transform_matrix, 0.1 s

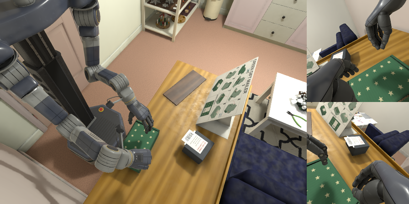R 590 -162 158, -20 18 -96, 86 50 -9, 0, tips 15 41 123, 21 54 124, 4 56 125, -12 57 122, -28 59 109. L 508 -45 144, 10 -24 -96, -99 3 -11, 83, tips 15 2 125, 21 -96 125, 4 -96 126, -13 -97 122, -27 -97 106. Base. Camera 721 -342 933, -23 49 -84, 88 48 3
right matrix: -0.467 0.862 -0.200 0.590 0.847 0.501 0.181 -0.162 0.256 -0.085 -0.963 0.158; gripper: 0.000; thumb: 0.015 0.041 0.123; index: 0.021 0.054 0.124; middle: 0.004 0.056 0.125; ring: -0.012 0.057 0.122; little: -0.028 0.059 0.109
left matrix: -0.054 -0.993 0.103 0.508 -0.970 0.028 -0.242 -0.045 0.238 -0.113 -0.965 0.144; gripper: 0.083; thumb: 0.015 0.002 0.125; index: 0.021 -0.096 0.125; middle: 0.004 -0.096 0.126; ring: -0.013 -0.097 0.122; little: -0.027 -0.097 0.106
base: 0.000 0.000 0.000

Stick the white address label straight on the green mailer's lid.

right matrix: -0.570 0.813 -0.123 0.570 0.805 0.582 0.118 -0.165 0.167 -0.032 -0.985 0.172; gripper: 0.005; thumb: 0.015 0.037 0.124; index: 0.021 0.056 0.125; middle: 0.004 0.057 0.125; ring: -0.012 0.058 0.122
left matrix: -0.082 -0.986 0.146 0.506 -0.971 0.046 -0.235 -0.032 0.225 -0.161 -0.961 0.152; index: 0.021 -0.096 0.126; middle: 0.003 -0.096 0.125; ring: -0.013 -0.097 0.121
